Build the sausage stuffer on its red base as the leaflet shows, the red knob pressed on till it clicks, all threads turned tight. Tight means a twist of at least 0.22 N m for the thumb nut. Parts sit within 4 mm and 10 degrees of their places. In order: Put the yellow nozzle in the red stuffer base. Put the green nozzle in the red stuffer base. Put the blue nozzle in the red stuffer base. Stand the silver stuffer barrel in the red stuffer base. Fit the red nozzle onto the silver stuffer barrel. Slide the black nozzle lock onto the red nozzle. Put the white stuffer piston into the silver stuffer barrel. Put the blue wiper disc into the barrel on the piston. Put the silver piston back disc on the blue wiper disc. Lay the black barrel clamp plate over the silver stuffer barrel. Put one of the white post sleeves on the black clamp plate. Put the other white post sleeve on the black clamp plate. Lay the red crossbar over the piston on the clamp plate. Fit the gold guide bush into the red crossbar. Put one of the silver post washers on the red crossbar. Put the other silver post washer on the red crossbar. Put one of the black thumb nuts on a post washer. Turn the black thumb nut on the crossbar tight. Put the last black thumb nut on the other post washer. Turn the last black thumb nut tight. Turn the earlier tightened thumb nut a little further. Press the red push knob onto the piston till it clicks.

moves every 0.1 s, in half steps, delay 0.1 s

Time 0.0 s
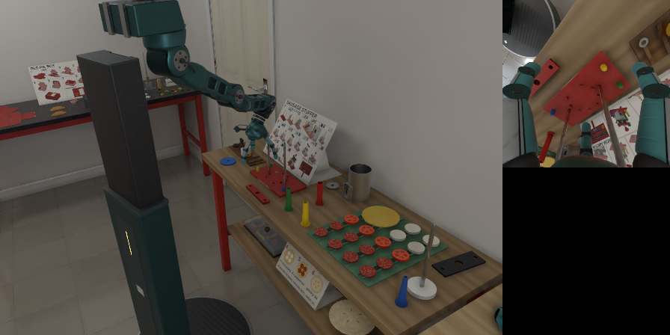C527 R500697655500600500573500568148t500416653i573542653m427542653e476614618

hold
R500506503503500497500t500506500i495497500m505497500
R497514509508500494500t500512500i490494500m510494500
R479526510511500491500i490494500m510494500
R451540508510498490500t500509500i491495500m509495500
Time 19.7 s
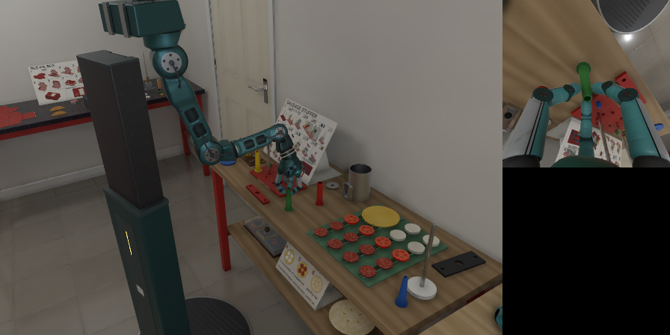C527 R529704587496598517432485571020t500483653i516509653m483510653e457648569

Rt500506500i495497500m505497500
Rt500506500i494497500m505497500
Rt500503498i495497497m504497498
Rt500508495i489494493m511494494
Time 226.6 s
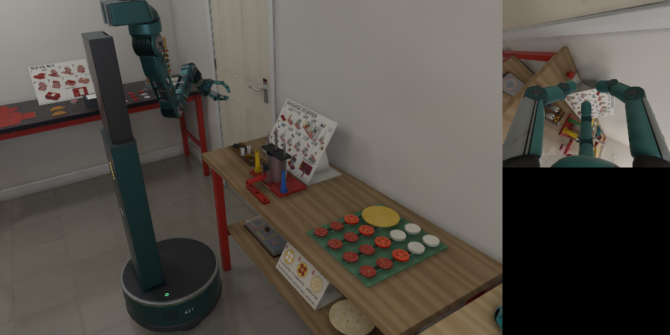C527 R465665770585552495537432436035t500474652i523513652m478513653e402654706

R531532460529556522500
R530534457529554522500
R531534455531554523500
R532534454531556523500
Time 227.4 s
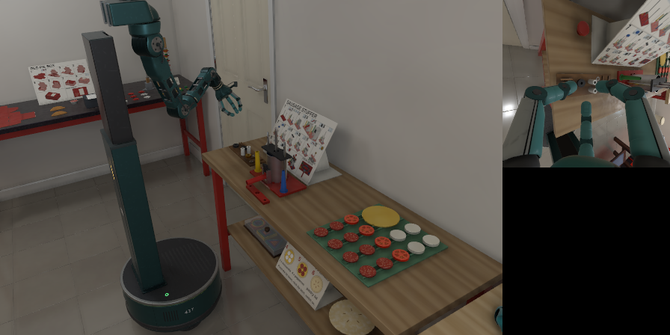C527 R478681748543585470480476405035t500474652i523513652m478513653e411654702

R531544442532554522500
R530548439533554520500
R532550436533554520500
R531554433531552519500
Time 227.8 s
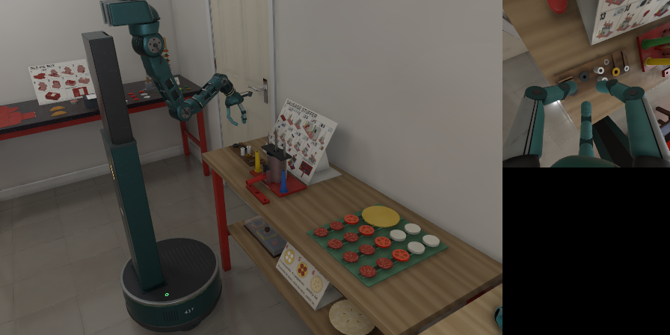C527 R484692735517597480444493417035t500474652i523513652m478513653e414655695

R531558435529546518500
R528556440526542514500
R519548456519532510500
R511540472512520507500
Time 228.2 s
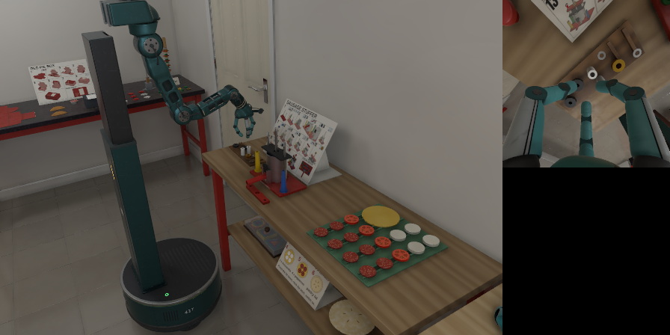C527 R489703724502600496423499436035t500474652i523513652m478513653e414655688

R505526487505510503500
R500516496502504501500
hold
hold
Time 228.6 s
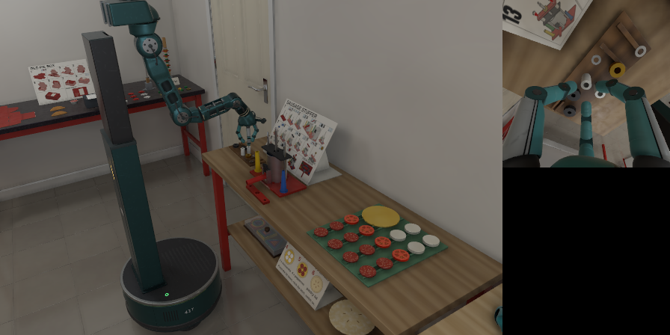C527 R490708721499600500419500442035t500474652i523513652m478513653e414656687

hold
hold
hold
R502514501
R503528499
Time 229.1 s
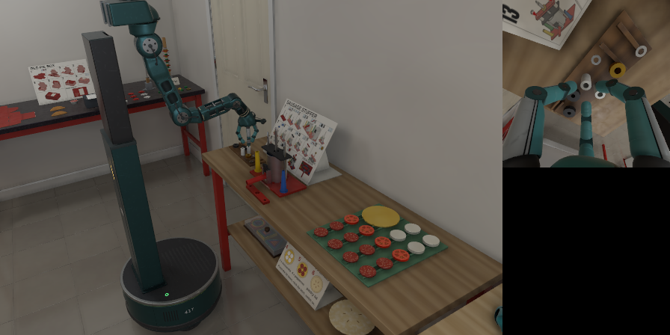C527 R490710721500600500419500442035t500474652i523513652m478513653e414656687

R501534498
R500532500
R500524500
R500514500501500498500
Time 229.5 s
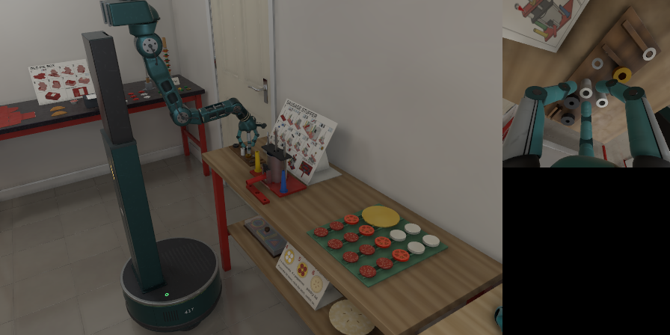C527 R490716721500600500419500442035t500474652i523513652m478513653e414656687

hold
hold
R500500500
hold
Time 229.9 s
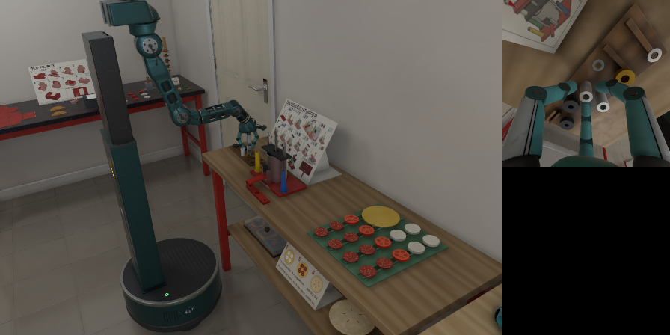C527 R490717721500600500419500442035t500474652i523513652m478513653e414656687

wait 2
Rt500504500i496498500m505497500
hold
Rt500504500i496498500m505497499
Rt500504500i496497500m505497499
Rt500504500i496498500m505497500
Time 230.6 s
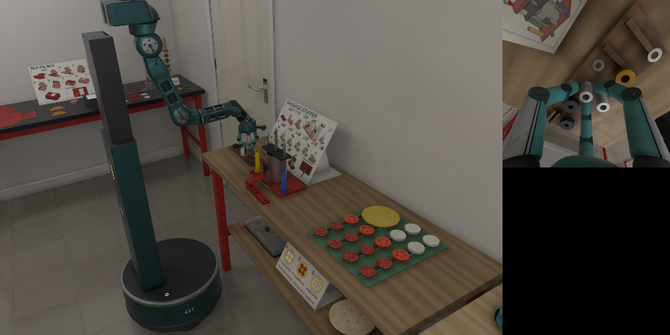C527 R490717721500600500419500442025t500479652i519511652m483510652e414656687

Rt500504500i496497500
Rt500504500i496497500m504498500
Rt500504500i496497500m505497500
Rt500501499i497498498m503498498
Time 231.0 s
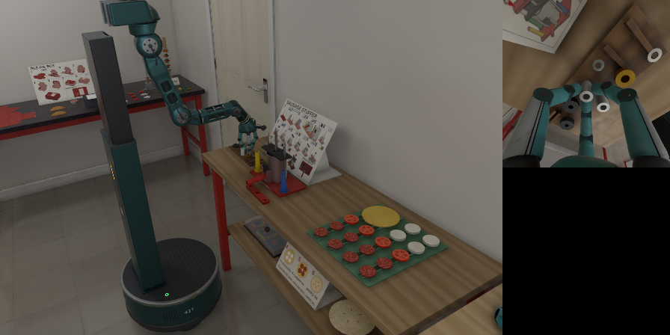C527 R490717721500600500419500442017t500482653i515509653m486508654e414656687

Rt500505497i492495495m508495495
Rt500509495i487493492m513492492
Rt500511495i487492492m514492492
R500492500t500510496
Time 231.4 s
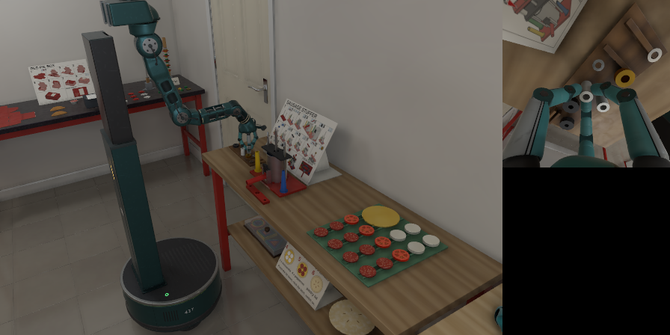C527 R490717721500600500419500442015t500484652i514508652m488507652e414656687

R500476500
R505456496t500509496
R510440485
R520430475
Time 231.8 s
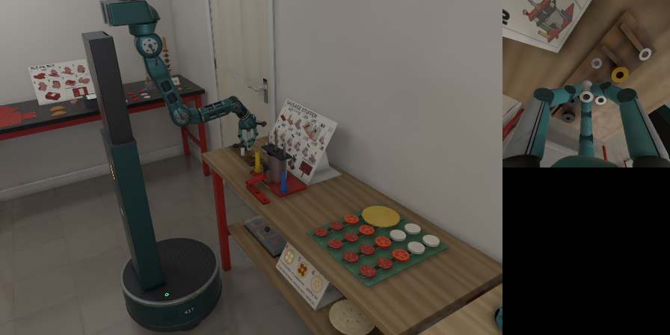C527 R492706719501600500419501442015t500484652i514508652m488507652e414656687

R529424463
R534420453499502502500
R536420449499504502500
R536420446499508502500
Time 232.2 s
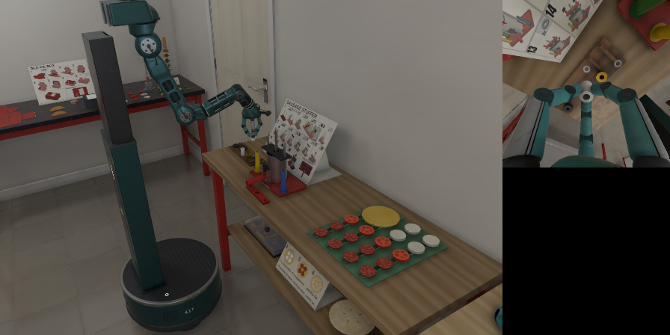C527 R499689708500600500417500444015t500484652i514508652m488507652e422653686

R533422447500512500500
R532424445500516500500
R531424442499518502500
R529424438499518502500
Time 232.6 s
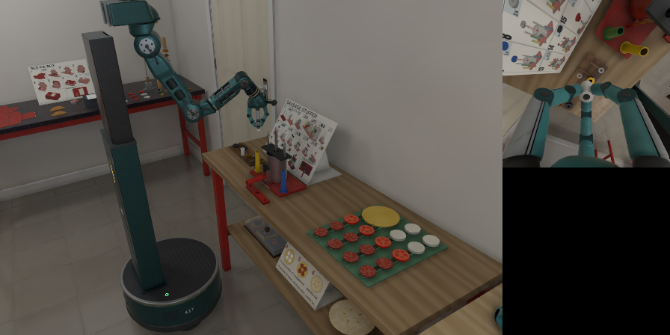C527 R505674697500600501412500453015t500484652i514508652m488507652e432649683

R525426436498518499500
R521432432500520500500
R515436426500520500500
R510448417499518502500
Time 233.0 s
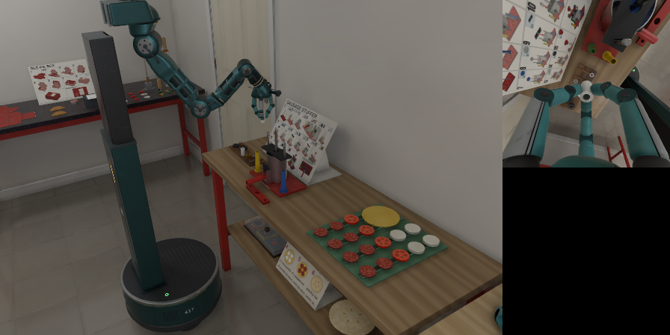C527 R509658682501600501406501466015t500484652i514508652m488507652e442643677

R510468410499516502500
R513492416500514500500
R516516432498510499500
R515528456498506499500
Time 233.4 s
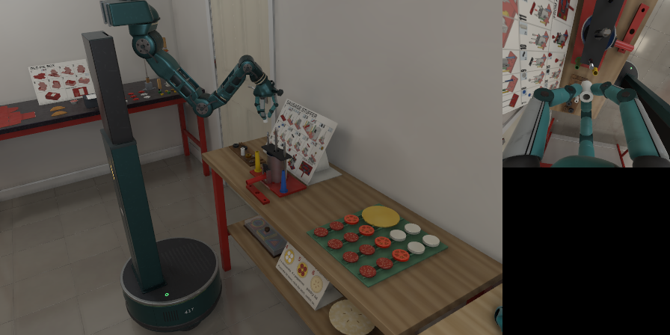C527 R513657663500600501403500477015t500484652i514508652m488507652e445640669

R508530481498504499500
R502526496
R499516502
R500508500
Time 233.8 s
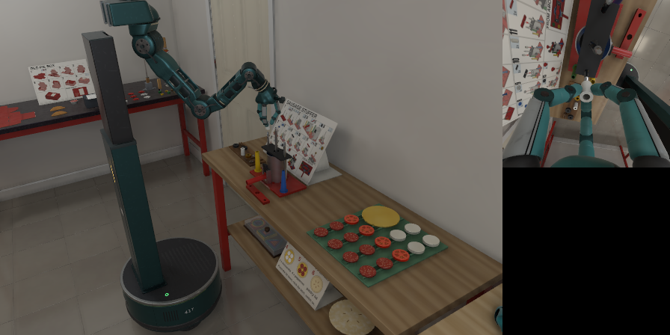C527 R513661662501600500402501478015t500484652i514508652m488507652e443641669

hold
hold
hold
hold
hold
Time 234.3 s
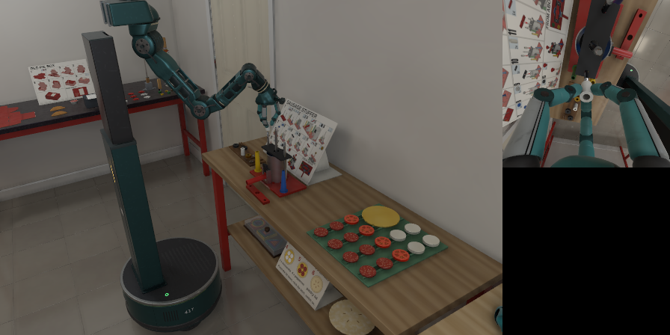C527 R513661661501600500402501478015t500484652i514508652m488507652e443642669

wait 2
R499502502
R499506502
R499510502
R499512502503500499500
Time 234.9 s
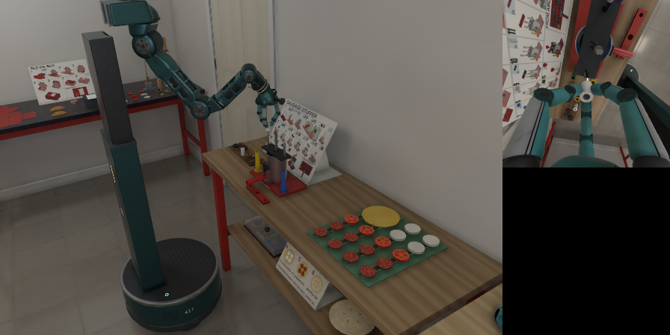C527 R513663662501600500402501478015t500484652i514508652m488507652e442642669

R499510502
R500510500500500500500
R500510500
R500510500
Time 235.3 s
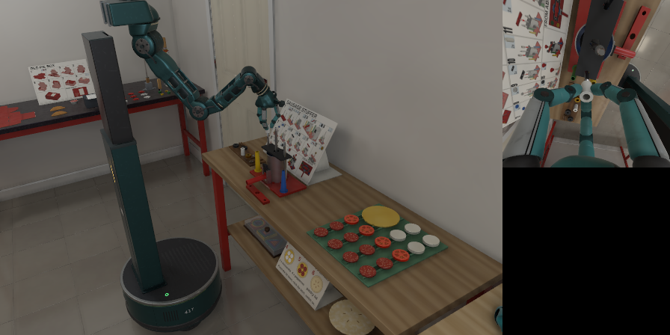C527 R513665662501600501402501478015t500484652i514508652m488507652e441643669

R500510500
R500510500
R500510500
R500510500
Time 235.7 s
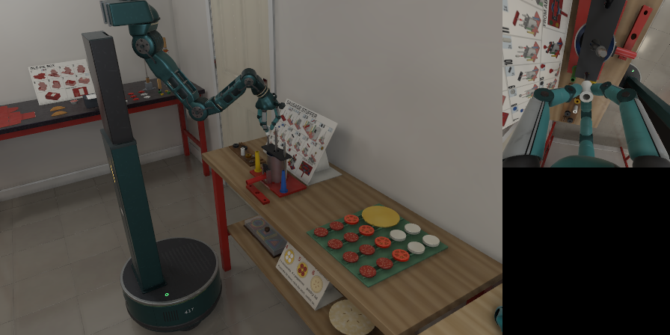C527 R513668662501600501402501478015t500484652i514508652m488507652e440644669

R499510502
R499510502
R500510500
R500510500
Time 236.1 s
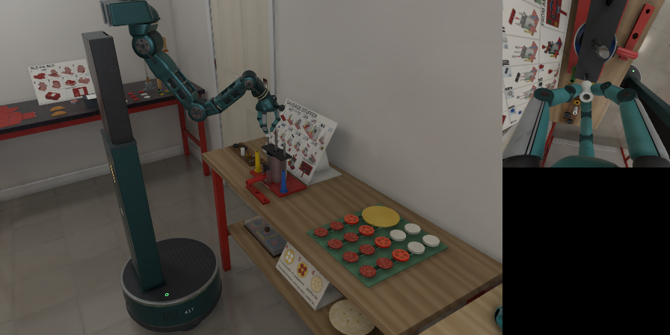C527 R513670662501600501402501478015t500484652i514508652m488507652e439644669

R500508500
hold
hold
R500518500
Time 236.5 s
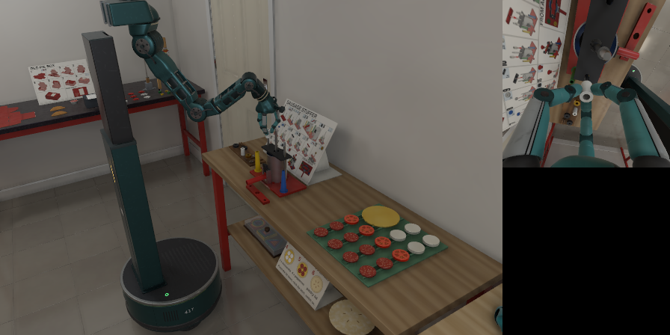C527 R513671662501600501402501478015t500484652i514508652m488507652e438645669

R500534500
R500540500
R500538500
R500530500
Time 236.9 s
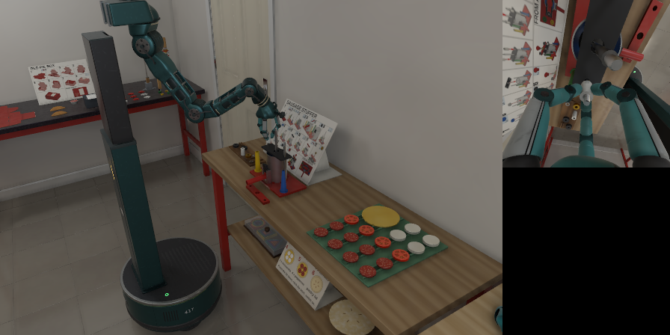C527 R513680662501600501402501478015t500484652i514508652m488507652e436646670

R500518500
R498508499i488492493m513494493
hold
hold
